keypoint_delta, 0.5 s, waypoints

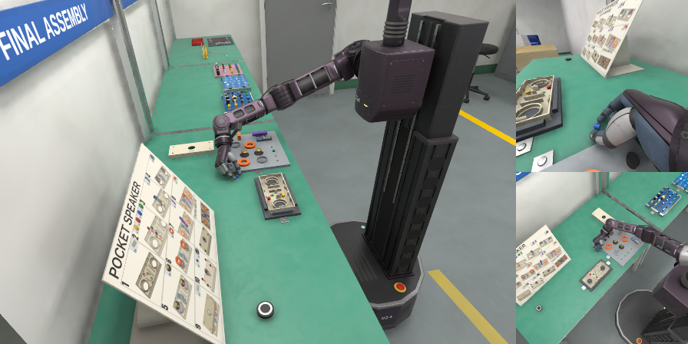R -108 622 909, 56 74 -37, -54 -1 -84, 7, tips 13 25 104, 13 53 106, 6 37 62, -8 34 55, -18 33 50. Base. Camera 624, -3 56 83, 100 5 0

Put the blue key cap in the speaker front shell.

R500501499496500495504500508t499506500i501490500m499500500r500500500l500500499 B500500500
